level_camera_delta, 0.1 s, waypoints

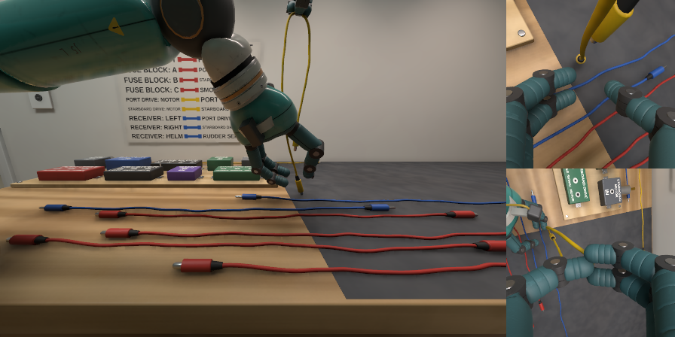R 72 -180 318, -14 91 40, 11 -39 92, 0, tips 0 -6 129, 12 3 131, -12 4 131. L 70 69 276, 52 75 40, 81 -29 -51, 26, tips 0 22 146, 12 -21 147, -12 -21 147. Base. Head 0 13. Camera 125, 0 22 98, 100 0 0

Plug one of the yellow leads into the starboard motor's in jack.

R500500500500500500501t500505497i500497498m500497498 L505505513500500500499t500501500i500500501m500500501 B499500500 E498499
